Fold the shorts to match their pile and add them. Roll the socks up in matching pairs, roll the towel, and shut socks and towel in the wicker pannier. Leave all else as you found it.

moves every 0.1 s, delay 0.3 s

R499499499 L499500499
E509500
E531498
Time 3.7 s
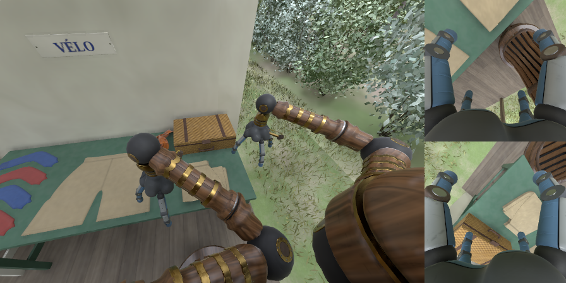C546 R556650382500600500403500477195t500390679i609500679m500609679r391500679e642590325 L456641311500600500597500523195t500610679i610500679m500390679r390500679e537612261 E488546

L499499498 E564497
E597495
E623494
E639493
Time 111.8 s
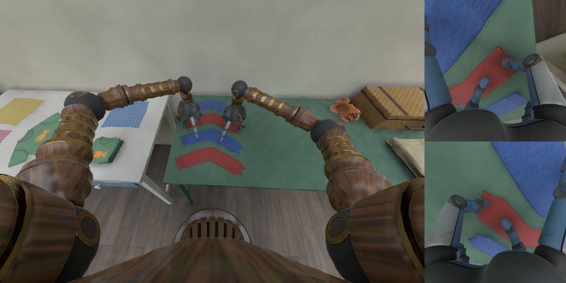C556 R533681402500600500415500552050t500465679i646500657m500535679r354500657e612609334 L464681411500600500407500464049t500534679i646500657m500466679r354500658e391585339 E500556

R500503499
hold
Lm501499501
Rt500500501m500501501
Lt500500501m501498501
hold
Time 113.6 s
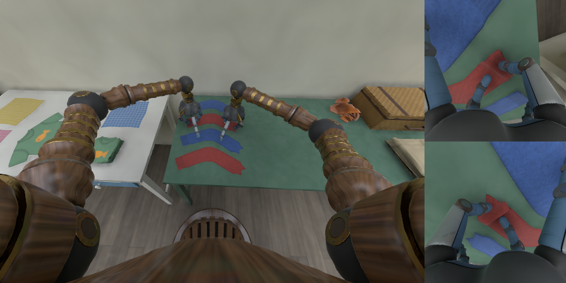C556 R532681403500600500415500552030t500477678i646500657m500526678r354500657e611609335 L465681412500600500407500464030t500524679i646500657m500474679r354500658e393586341 E500556

R497502501t500505500m500496500 L503502499t500496500m500504500
R497502501t500504501m500497501 L504503500t500496500m500504500
R498502500t500504501m500497501 Lt500496501m500504501
R498502500t500504501m500497501 L503502499t500497501m500503501
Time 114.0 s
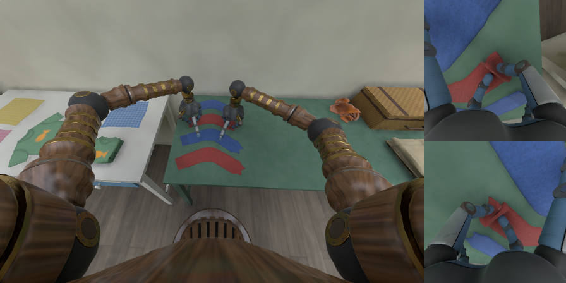C556 R531681404500600500415500552018t500484678i646500657m500521678r354500657e610609335 L466681412500600500407500464018t500517678i646500657m500480678r354500658e393586341 E500556

R497503501t500505500m500496500 L503503500t500497501m500504501
R497503501t500505500m500496500 L503503500t500496500m500504500
Rt500505501m500496501 L502503500t500496500m500504500
R498503500t500499500 L502503500t500501500m500505500
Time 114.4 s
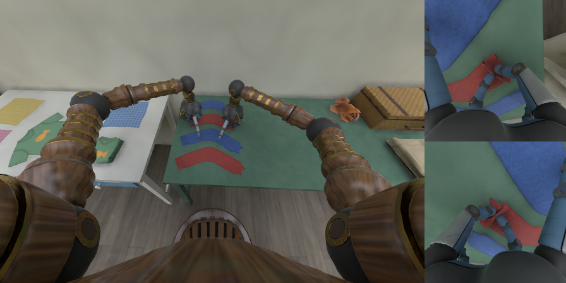C556 R530681405500600500415500552007t500490679i646500657m500516678r354500657e609609336 L467681413500600500407500464007t500511679i646500657m500485679r354500658e394586341 E500556

Lm500503500
Rt500508497i498500502m500493496r501500501 L501504499t500494497i499500502m500506496r501500501
Rt500513495i493500506m500489493r505500504 Lt500489495i494500505m500511493r506500505
R500503499t500516493m500484490r509500508 Lt500486493i493500506m500515490r507500506
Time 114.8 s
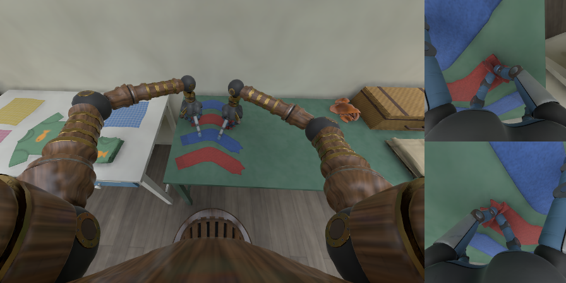C556 R529681405500600500415500552001t500493680i646500657m500513680r354500657e608608337 L468681413500600500407500464002t500510680i646500657m500488680r354500658e396586342 E500556

R499504499i492500506 Li490500509r508500506
Ri492500506r508500506 Li493500505r508500506
Ri492500506r508500506 Li495500504r508500506
Ri492500505r508500506 Li494500504r508500505
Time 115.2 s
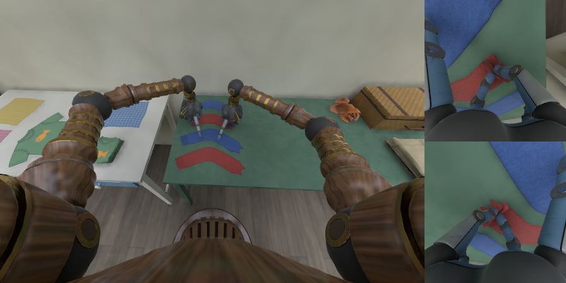C556 R529681406500600500415500552000t500495680i641500662m500514680r358500661e608608337 L468681413500600500407500464001t500509679i639500664m500489679r359500661e396586342 E500556

R499498498i492500505r508500505 L501498498i493500504r508500505
R499487496i492500505r505500503 L501486496i495500503r508500505
R500476495i492500505r502500501 L500476495i496500503r508500505
R500470493i491500505r504500502 L499470492i495500503r509500505e494484500
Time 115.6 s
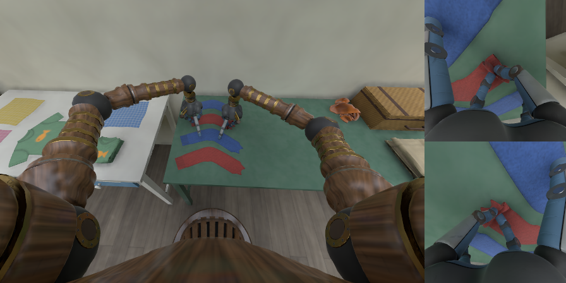C556 R529681406500600500415500552000t500495680i632500668m500514680r367500669e608608337 L468681413500600500407500464001t500509679i631500669m500488679r368500668e396586342 E500556

R499470490 L499470490i497500501
R499471490i495500502r505500502e504487503 L499470490i502500499
R500472489i496500501r505500502e504487503 L499472489i499500500r503500501
R500472488i497500501r505500502e504489502 L500472487r503500501
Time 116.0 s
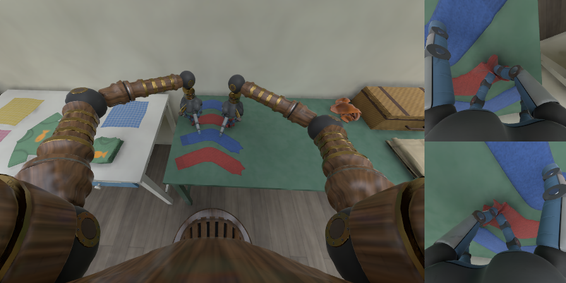C556 R529674403500600500415500552000t500495680i624500673m500514680r373500672e610605336 L469674411500600500407500464001t500509679i627500673m500488679r376500674e393582340 E500556

R499474486r506500503e504492501 L500474485i499500500
R499477484e503494501 L499477484i498500501
R499481481e506492500 L499482482i497500501
R499486480e509486500 L499486479
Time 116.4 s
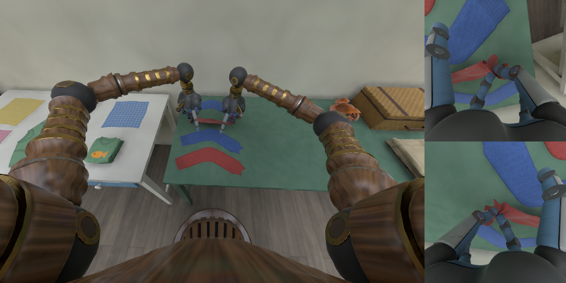C556 R529661399500600500415499552000t500495680i616500677m500514680r380500675e613601337 L469661406501600500407501464001t500509679i622500675m500488679r383500677e388575339 E500556

R499489477e510484500 L498489476i497500501
R499491474e510491497 L499491473i496500501
R499492472e508499495 L499492471
R499494471e510492496 L498493470i498500501
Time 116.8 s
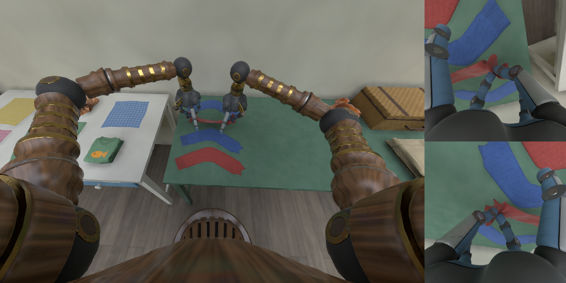C556 R528652391500600501415499552000t500495680i616500677m500514680r384500677e617596336 L468652399500600500407501464001t500509679i619500676m500488679r384500677e383571337 E500556

R498496470e511484498 L498496469
R498498471e510490497 L498498470
R499501472e505501496 L499501472
R499505473e505508494 L499505473
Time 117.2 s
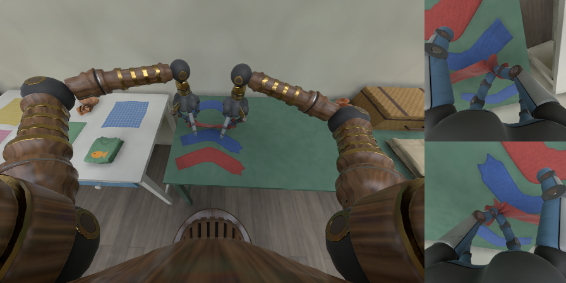C556 R528649381500600501415499552000t500495680i616500677m500514680r384500677e622593335 L468649388500600501407501464001t500509679i615500677m500488679r384500677e378569333 E500556

R499509474e504510494 L499509473
R499513474e503511494 L499512473
R498514475 L499514473
R498514476 L499515474
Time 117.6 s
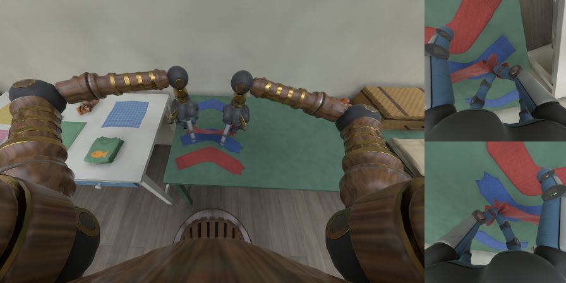C556 R528650368500600501415499552000t500495680i616500677m500514680r384500677e625591333 L467650375500600501407501464001t500509679i616500677m500488679r384500677e373569330 E500556

R499515476 L499515475
R499515476 L499515476
R499516476 L499516476e497508496
R499517478 L499517477
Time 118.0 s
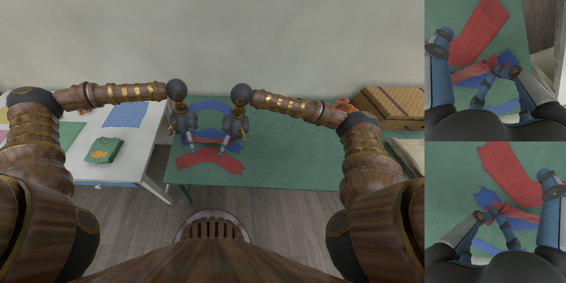C556 R527656357500600500415500552000t500495680i616500677m500514680r384500677e627596330 L467656364500600500407501464001t500509679i616500677m500488679r384500677e370573327 E500556

R499518479 L499518478
R499519479 L499519479
R499520480e502510493 L499519480
R500520482 L499520481
